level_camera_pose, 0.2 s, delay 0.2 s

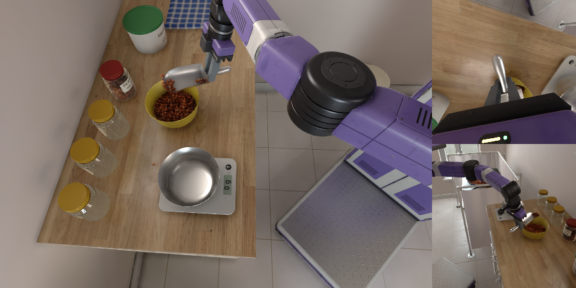R -50 579 516, -26 96 -10, 39 1 -92, 17. Camera 710, -5 90 43, 100 5 0
R488645379474596490539501408017

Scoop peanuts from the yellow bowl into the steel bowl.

R489644371475596488547501412000
